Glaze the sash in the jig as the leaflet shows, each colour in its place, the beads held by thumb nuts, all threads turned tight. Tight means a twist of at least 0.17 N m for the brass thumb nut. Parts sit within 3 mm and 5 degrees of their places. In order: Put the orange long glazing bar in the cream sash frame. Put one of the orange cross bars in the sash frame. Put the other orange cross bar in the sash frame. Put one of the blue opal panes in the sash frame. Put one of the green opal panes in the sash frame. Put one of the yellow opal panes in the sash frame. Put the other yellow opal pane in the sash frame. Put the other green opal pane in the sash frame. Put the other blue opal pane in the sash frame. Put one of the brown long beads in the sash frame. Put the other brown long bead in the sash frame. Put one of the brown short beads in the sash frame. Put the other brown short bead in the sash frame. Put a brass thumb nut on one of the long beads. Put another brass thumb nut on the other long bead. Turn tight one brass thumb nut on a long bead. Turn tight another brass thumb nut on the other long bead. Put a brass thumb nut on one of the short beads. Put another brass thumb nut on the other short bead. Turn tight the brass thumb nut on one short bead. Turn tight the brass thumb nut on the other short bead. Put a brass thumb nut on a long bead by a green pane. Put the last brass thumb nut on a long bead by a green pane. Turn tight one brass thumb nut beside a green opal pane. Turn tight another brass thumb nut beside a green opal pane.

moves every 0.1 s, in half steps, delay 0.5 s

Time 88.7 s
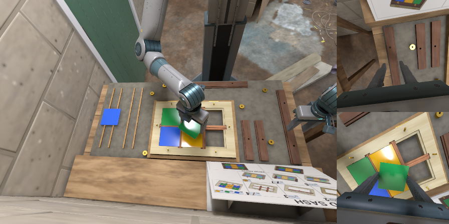C561 R499698333499600500577501437099e457640403 L611698321500600500401500510049e675602370

R507498498500494500500
hold
hold
hold
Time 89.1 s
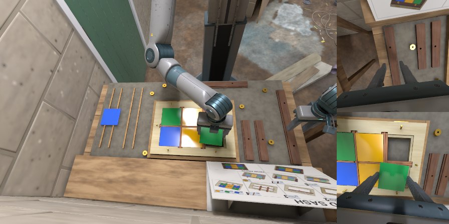C561 R522700320500600500599500484099e470635389 L611699321500600500401500510049e675602370

hold
hold
R497498503
R495498502
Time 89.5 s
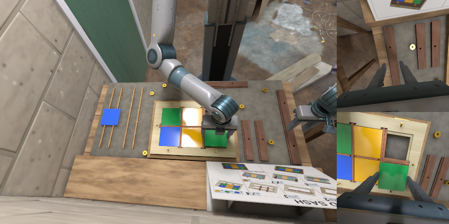C561 R524700319500600500600500491099e472633386 L611698321500600500401500510049e675603370

hold
hold
hold
hold
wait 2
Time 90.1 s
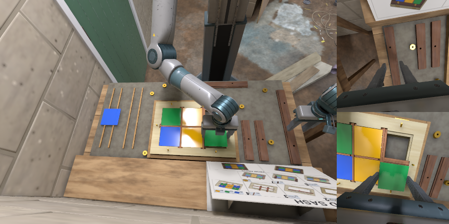C561 R524700319499600500600501491099e472633386 L611698321500600500401500510049e675603370

R499504504
R499510504
R499520504
R499524502
R499522502
R499518502
R499512502
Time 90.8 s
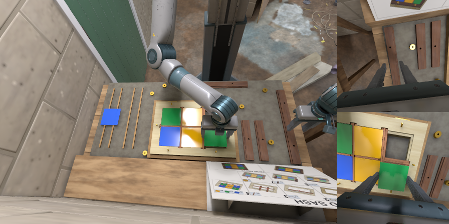C561 R524700319499600500600501491099e472633386 L611698321500600500401500510049e675603370

R499508504
hold
hold
hold
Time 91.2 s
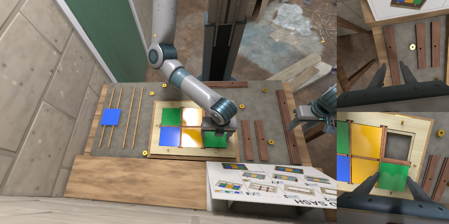C561 R524704319500600500600501491099e473634387 L611698321500600500401500510049e675603370

hold
R497500501501500498511
hold
hold
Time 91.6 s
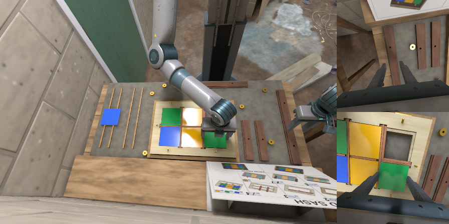C561 R524706319499600500600501491099e473634387 L611698321500600500401500510049e675603370

hold
R499498502
hold
hold
R499486502
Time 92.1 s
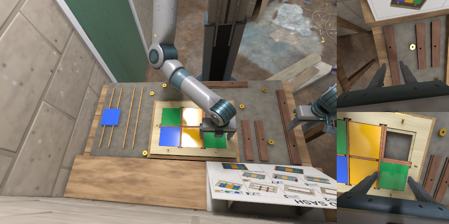C561 R524706319500600501600500491110e473634387 L611698321500600500401500510049e675603370

R497472503
R492454503500502500500
R480444507500506500500
R456452513500516500500
R425468523500524500500
R388484535500536500500
R364488543500544500500
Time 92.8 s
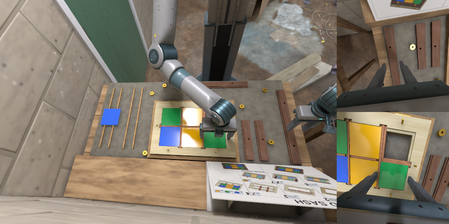C561 R524704319500600500600500491110e473634387 L611698321500600500401500510049e675603370

R347490547500550500500
R341490547500552500500e398498571
R339492546500552500500
R339494546500552500500
